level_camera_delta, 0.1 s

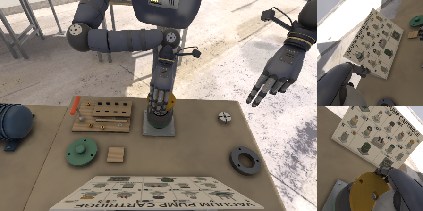R 51 495 474, -3 100 2, -16 1 -99, 96, tips 15 -2 125, 21 116 117, 4 117 118, -13 114 118, -28 109 99. L 323 340 377, 0 100 0, 62 0 78, 96, tips 15 12 123, 24 -105 124, 6 -106 126, -10 -40 66, -21 -39 60. Base. Camera 1490, 5 75 66, 100 -6 0

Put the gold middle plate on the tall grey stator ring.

R501502501500500500493t500540499i498479506m501487503r503491503l499502499 L500500501t500500500i500500500m500500500r500500500l500500500 B500500500
